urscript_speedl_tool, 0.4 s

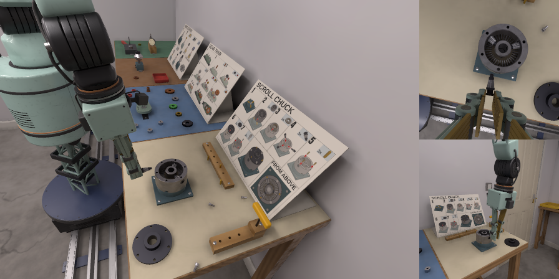R -174 444 400, 11 99 5, 43 0 -90, 14. Base. Camera 1419, 6 62 78, 100 -9 0

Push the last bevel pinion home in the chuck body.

speedl(in_tool([-0.005, 0.011, 0.054, -0.01, -0.01, 0.17]), a=5)
rq_move(255)
set_base([0.000, 0.000, 0.000])
